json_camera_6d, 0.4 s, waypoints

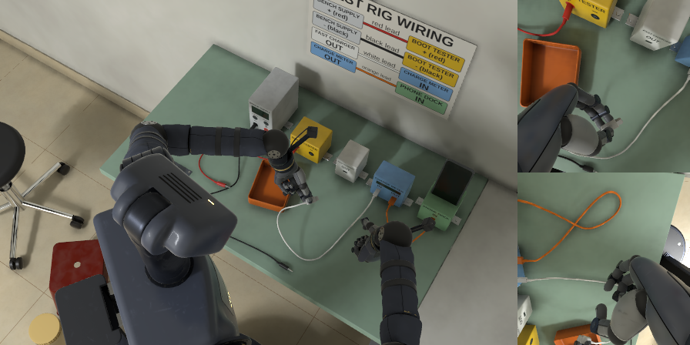R 266 149 1555, -33 -41 85, 16 87 48, 11, tips 18 29 106, 17 66 107, 6 43 74, -10 41 66, -21 39 60. L 135 71 1652, 49 85 19, 13 15 -98, 3, tips 16 -40 123, 23 -59 124, 6 -58 124, -10 -43 56, -22 -42 51. Base. Camera 1569, -3 -51 -86
{"right": {"position": [0.266, 0.149, 1.555], "rotation": [0.929, -0.292, 0.226, 0.156, 0.866, 0.476], "gripper": 0.011, "thumb": [0.018, 0.029, 0.106], "index": [0.017, 0.066, 0.107], "middle": [0.006, 0.043, 0.074], "ring": [-0.010, 0.041, 0.066], "little": [-0.021, 0.039, 0.060]}, "left": {"position": [0.135, 0.071, 1.652], "rotation": [0.862, -0.506, 0.034, 0.125, 0.147, -0.981], "gripper": 0.003, "thumb": [0.016, -0.040, 0.123], "index": [0.023, -0.059, 0.124], "middle": [0.006, -0.058, 0.124], "ring": [-0.010, -0.043, 0.056], "little": [-0.022, -0.042, 0.051]}, "base": [0.000, 0.000, 0.000]}

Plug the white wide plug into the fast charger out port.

{"right": {"position": [0.266, 0.149, 1.554], "rotation": [0.929, -0.292, 0.226, 0.157, 0.866, 0.476], "gripper": 0.011, "thumb": [0.018, 0.028, 0.107], "index": [0.017, 0.066, 0.107], "middle": [0.006, 0.043, 0.074], "ring": [-0.010, 0.041, 0.065], "little": [-0.021, 0.039, 0.059]}, "left": {"position": [0.166, 0.052, 1.673], "rotation": [0.620, -0.750, 0.230, 0.148, -0.176, -0.973], "gripper": 0.000, "thumb": [0.017, -0.050, 0.118], "index": [0.023, -0.053, 0.123], "middle": [0.006, -0.053, 0.122], "ring": [-0.010, -0.042, 0.056], "little": [-0.022, -0.042, 0.051]}, "base": [0.000, 0.000, 0.000]}
